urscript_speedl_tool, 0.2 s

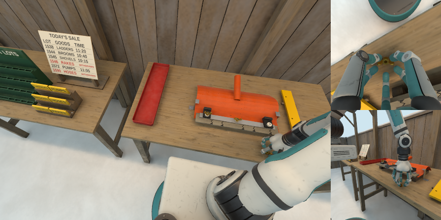R 561 806 245, 0 100 0, 6 0 100, 42, tips 0 -29 147, 27 -9 146, 17 23 147, -17 24 146, -27 -9 147. Base. Camera 833, 0 85 53, 100 0 0

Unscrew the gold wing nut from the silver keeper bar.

speedl(in_tool([0.042, 0.036, -0.133, 0.00, 0.00, 0.28]), a=5)
rq_move(181)
set_thumb([0.000, -0.020, -0.001])
set_index([0.019, -0.003, -0.002])
set_middle([0.009, 0.013, -0.001])
set_ring([-0.009, 0.011, 0.000])
set_little([-0.019, -0.007, -0.002])
set_base([0.000, 0.000, 0.00])
